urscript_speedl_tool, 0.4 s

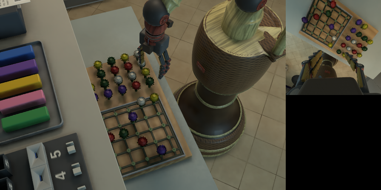R 60 988 713, 1 100 0, -81 0 59, 85. Camera 1272, 2 86 51, 100 -2 0

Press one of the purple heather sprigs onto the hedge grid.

speedl(in_tool([0.031, 0.073, 0.099, 0.00, 0.01, -0.69]), a=5)
rq_move(173)
